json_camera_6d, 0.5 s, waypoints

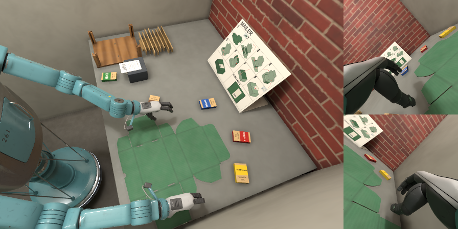R 81 335 705, 47 37 80, 87 -35 -35, 40, tips 15 19 124, 21 74 125, 4 74 126. L -45 -1 880, 44 32 84, -85 45 27, 80, tips 15 1 125, 21 -94 125, 4 -94 125. Base. Camera 1617, 5 -50 -87
{"right": {"position": [0.081, 0.335, 0.705], "rotation": [-0.155, -0.861, 0.483, 0.870, -0.351, -0.345], "gripper": 0.040, "thumb": [0.015, 0.019, 0.124], "index": [0.021, 0.074, 0.125], "middle": [0.004, 0.074, 0.126]}, "left": {"position": [-0.045, -0.001, 0.880], "rotation": [0.292, 0.836, -0.465, -0.852, 0.448, 0.271], "gripper": 0.080, "thumb": [0.015, 0.001, 0.125], "index": [0.021, -0.094, 0.125], "middle": [0.004, -0.094, 0.125]}, "base": [0.000, 0.000, 0.000]}

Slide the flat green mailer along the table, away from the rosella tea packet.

{"right": {"position": [0.069, 0.355, 0.738], "rotation": [-0.156, -0.860, 0.485, 0.890, -0.336, -0.308], "gripper": 0.040, "thumb": [0.015, 0.019, 0.124], "index": [0.021, 0.074, 0.125], "middle": [0.004, 0.075, 0.126]}, "left": {"position": [-0.053, 0.024, 0.911], "rotation": [0.285, 0.839, -0.464, -0.872, 0.428, 0.237], "gripper": 0.080, "thumb": [0.015, 0.001, 0.124], "index": [0.021, -0.095, 0.125], "middle": [0.004, -0.094, 0.125]}, "base": [0.000, 0.000, 0.000]}
